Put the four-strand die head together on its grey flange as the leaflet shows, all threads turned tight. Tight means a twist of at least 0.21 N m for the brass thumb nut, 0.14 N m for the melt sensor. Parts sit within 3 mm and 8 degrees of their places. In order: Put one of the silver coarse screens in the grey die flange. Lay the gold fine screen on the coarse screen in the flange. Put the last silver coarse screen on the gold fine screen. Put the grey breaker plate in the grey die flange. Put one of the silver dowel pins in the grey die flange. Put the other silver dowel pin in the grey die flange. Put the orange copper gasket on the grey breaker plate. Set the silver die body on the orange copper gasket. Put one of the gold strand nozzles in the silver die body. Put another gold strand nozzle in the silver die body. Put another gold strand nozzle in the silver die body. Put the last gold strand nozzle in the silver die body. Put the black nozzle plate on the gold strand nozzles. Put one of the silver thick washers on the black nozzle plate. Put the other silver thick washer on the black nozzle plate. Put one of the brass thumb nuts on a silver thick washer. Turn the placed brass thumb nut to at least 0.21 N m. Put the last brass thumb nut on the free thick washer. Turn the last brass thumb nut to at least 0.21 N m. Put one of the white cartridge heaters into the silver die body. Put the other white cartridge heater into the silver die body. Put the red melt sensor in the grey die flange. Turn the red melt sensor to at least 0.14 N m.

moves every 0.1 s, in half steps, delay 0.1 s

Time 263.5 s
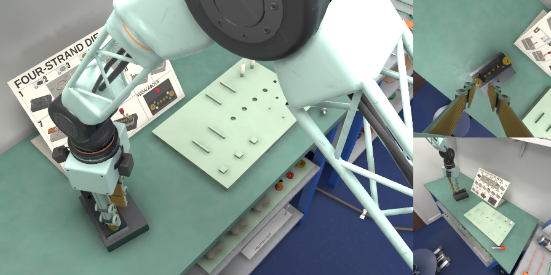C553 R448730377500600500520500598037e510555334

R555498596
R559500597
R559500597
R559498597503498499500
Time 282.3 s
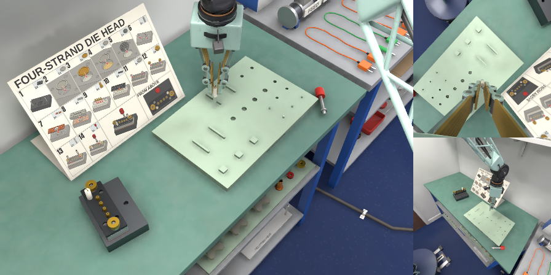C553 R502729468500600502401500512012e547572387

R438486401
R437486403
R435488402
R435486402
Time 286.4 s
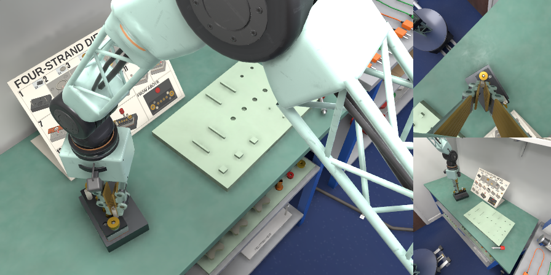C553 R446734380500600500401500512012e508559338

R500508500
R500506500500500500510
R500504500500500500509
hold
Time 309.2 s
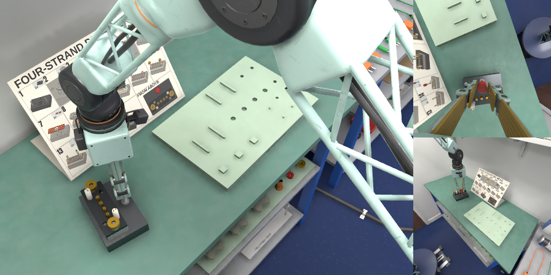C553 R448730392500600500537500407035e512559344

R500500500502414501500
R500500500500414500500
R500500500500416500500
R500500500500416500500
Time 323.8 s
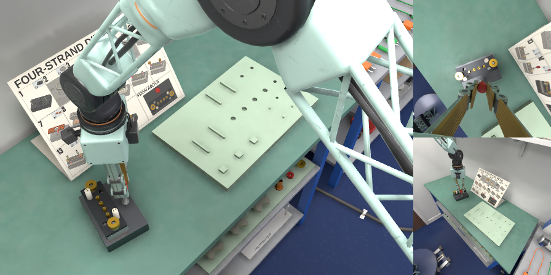C553 R448731392500600500501500600027e512560344

R498500499502554501500
hold
hold
hold
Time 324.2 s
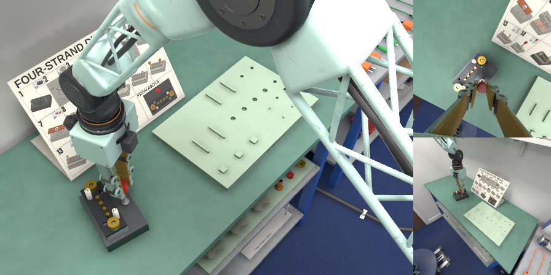C553 R448731392500600500540500592027e512560344

R500500500500498500510
R500500500500498500508
hold
hold
R500500500500484500500
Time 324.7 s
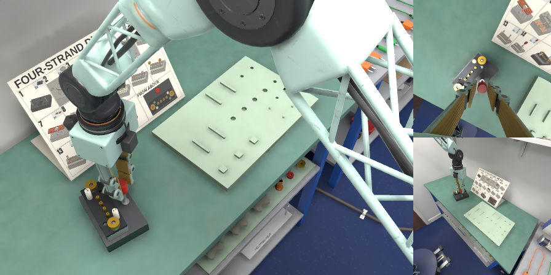C553 R448731392500600500539500592035e512560344

R500500500500452500500
R500500500500426500500
R500500500500416500500
R500500500500416500500
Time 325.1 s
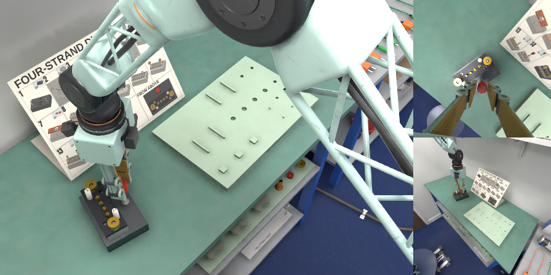C553 R448731392500600500511500599035e512560344

R500500500500416500500
R500500500500414500500
R500500500500414500500
R500500500500416500500
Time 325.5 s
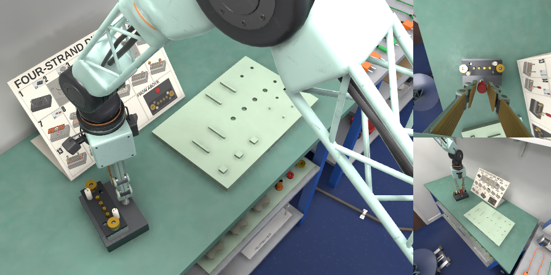C553 R448731392500600500451500587035e512560344

R500500500500416500500
R500500500500416500500
R500500500500416500500
R500500500500414500500
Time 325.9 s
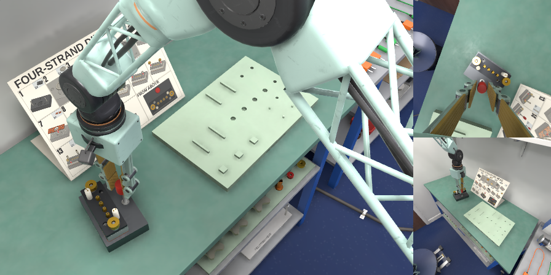C553 R448731392500600500410500544035e512560344

R500500500500416500500
R500500500500416500500
R500500500500416500500
R500500500500416500500
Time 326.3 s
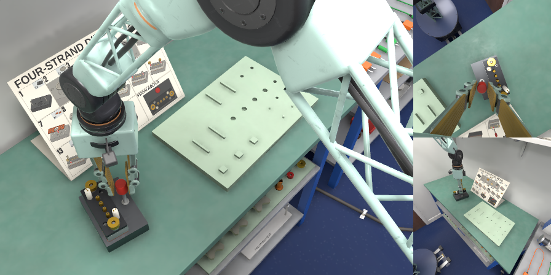C553 R448731392500600500401500484035e512560344

R500500500500416500500
R500500500500414500500
R500500500500416500500
R500500500500416500500
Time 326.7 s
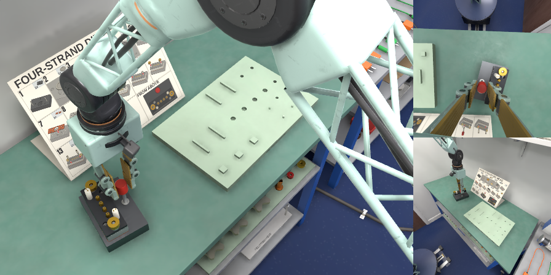C553 R448731392500600500429500430035e512560344

R500500500500416500500
R500500500500414500500
R500500500500414500500
R500500500500416500500
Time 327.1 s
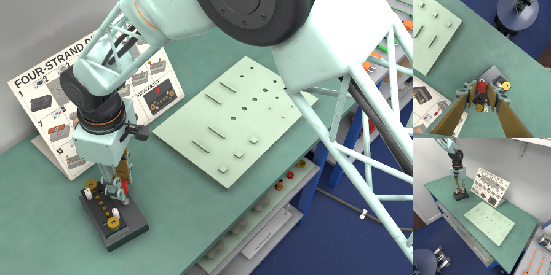C553 R448731392500600500482500402035e512560344

R500500500502416501500
R500500500502416501500
R500498500500416500500
R500500500501416498500
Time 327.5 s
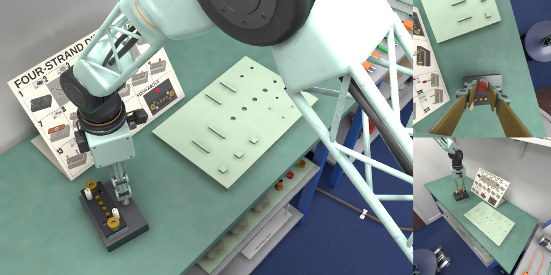C553 R448731392500600500542500409035e512559344

R500500500500414500500
R500500500500414500500
R499500502500416500500
R500500500500416500500
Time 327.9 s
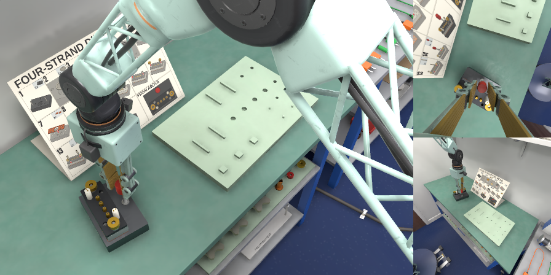C553 R448731392500600500587500451035e512560344

R500500500500416500500
R500500500500416500500
R498500499500416500500
R500500500500420500500
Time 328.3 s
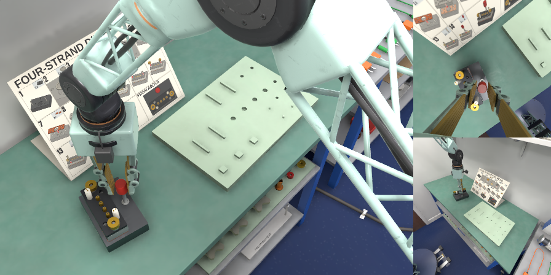C553 R448731392500600500600500509035e512560344

R502500501500450500500
R500500500500482500500
R500500500500498500500
R500500500500500500465
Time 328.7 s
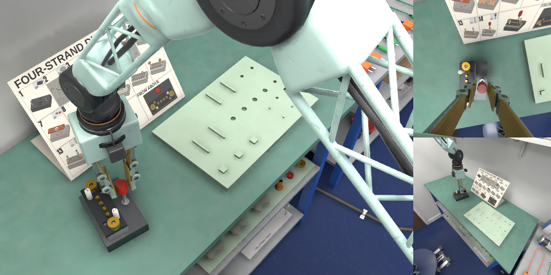C553 R448731392500600500589500546035e512560344

hold
hold
hold
hold
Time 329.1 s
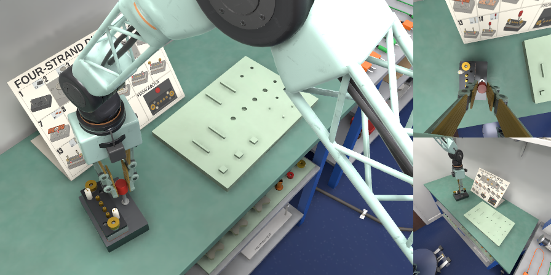C553 R448731392500600500589500546027e512560344

hold
R498500499500506500500
R498500499500534500500
R500500500500566500500
R500500500500584500500
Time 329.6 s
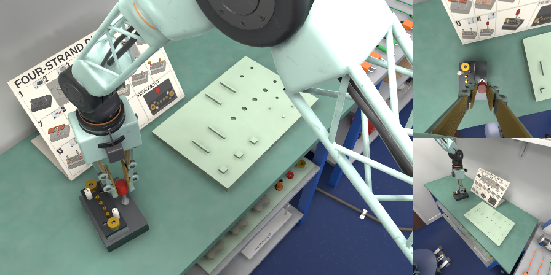C553 R448731392500600500593500538027e511560344

R500500500500586500500
R498500499500584500500
R498500499500584500500
R498500499500584500500
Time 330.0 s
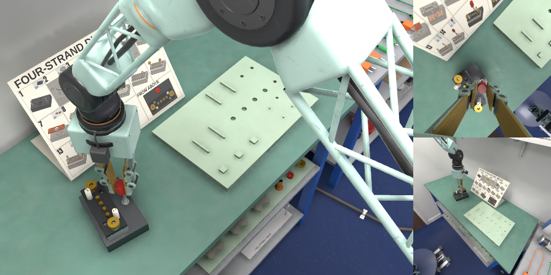C553 R448731392500600500598500478027e512560344

R498500499500586500500
R498500499500586500500
R498500499500584500500
R498500499500584500500
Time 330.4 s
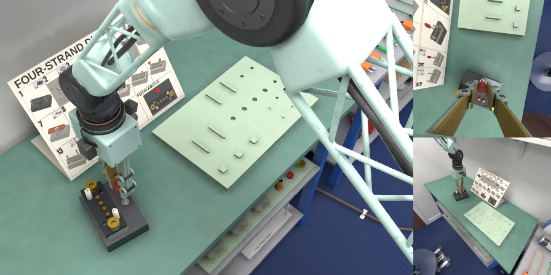C553 R448731392500600500567500426027e511560344

R498500499500584500500
R498500499500586500500
R498500499502586501500
R498500499502584501500
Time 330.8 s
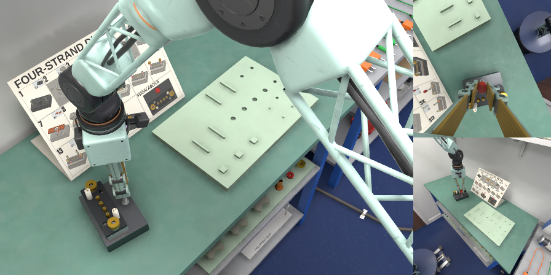C553 R448731392501600500512500401027e511560344

R498500499499584502500
R498500499499584502500
R498500499500584500500
R498500499500586500500
